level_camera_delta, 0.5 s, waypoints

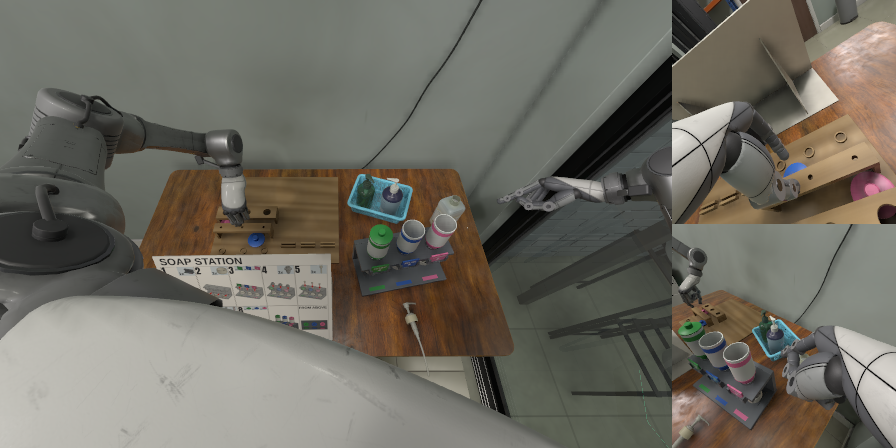R 453 546 355, -48 82 -32, -43 10 90, 0, tips 27 85 103, 30 114 134, 5 43 70, -11 40 63. L -310 724 473, -3 100 3, -14 -3 99, 16, tips 15 -28 134, 17 -72 136, 7 -47 80, -11 -43 72. Base. Head 22 58. Camera 846, 0 85 53, 100 0 0

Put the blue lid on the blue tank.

R500500500500500500500t500500499i500504498m500500500r500500501 L516509476503565505499t500500500i500500500m500500499r500500500
